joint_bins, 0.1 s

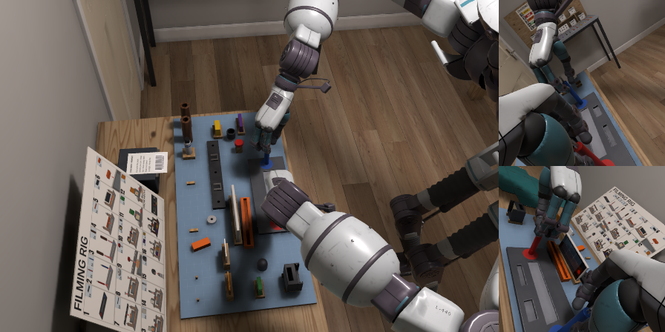R joints 129 58 -108 126 62 -43 38, 643 -111 117, 7 4 -100, 74 67 8, 18, tips 21 39 153, 33 77 154, 9 77 154. L joints 113 54 -88 109 113 -56 -44, 648 105 119, -1 -7 -100, 0 100 -7, 17, tips 22 -40 153, 34 -77 155, 9 -77 155. Torso joints 403. Base. Camera 828 760 1167, -9 -60 -79, -99 13 1

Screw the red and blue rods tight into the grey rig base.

130 127 126 122 158 134 86 39 128 128 128 128 128 128 128 128 128 130 131 125 135 111 137 156 36 128 128 128 128 128 128 128 128 128 128 128 128 128
